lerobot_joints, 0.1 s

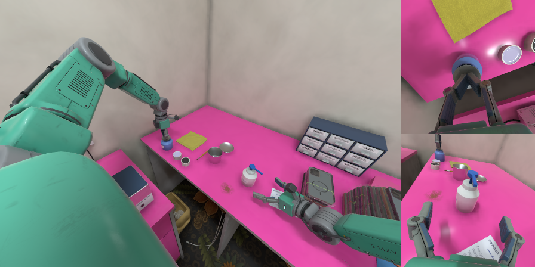R joints 89 0 35 76 97 -34 6, 550 110 65, 26 90 -34, 96 -28 0, 116. L joints 124 57 3 77 -46 -44 -25, 449 675 79, 0 0 -100, -19 -98 0, 0. Torso joints 348. Base. Head 43 36. Camera 107 65 606, 58 55 -60, 69 -73 0
{"right_j1.pos": 88.5, "right_j2.pos": 0.1, "right_j3.pos": 35.1, "right_j4.pos": 75.8, "right_j5.pos": 97.1, "right_j6.pos": -33.6, "right_j7.pos": 6.3, "right_grip.pos": 100, "left_j1.pos": 123.7, "left_j2.pos": 56.6, "left_j3.pos": 3.2, "left_j4.pos": 76.6, "left_j5.pos": -46.4, "left_j6.pos": -44.3, "left_j7.pos": -24.7, "left_grip.pos": 0, "t1.pos": 347.9, "forward.pos": 0.0, "left.pos": 0.0, "turn_left.pos": 0.0, "pan.pos": 43.5, "tilt.pos": 36.4}

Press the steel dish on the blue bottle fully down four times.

{"right_j1.pos": 88.4, "right_j2.pos": -0.1, "right_j3.pos": 35.0, "right_j4.pos": 75.4, "right_j5.pos": 96.8, "right_j6.pos": -33.6, "right_j7.pos": 6.8, "right_grip.pos": 100, "left_j1.pos": 120.9, "left_j2.pos": 56.6, "left_j3.pos": 4.6, "left_j4.pos": 75.3, "left_j5.pos": -45.6, "left_j6.pos": -43.5, "left_j7.pos": -25.4, "left_grip.pos": 0, "t1.pos": 347.8, "forward.pos": 0.0, "left.pos": 0.0, "turn_left.pos": 0.0, "pan.pos": 43.5, "tilt.pos": 36.4}
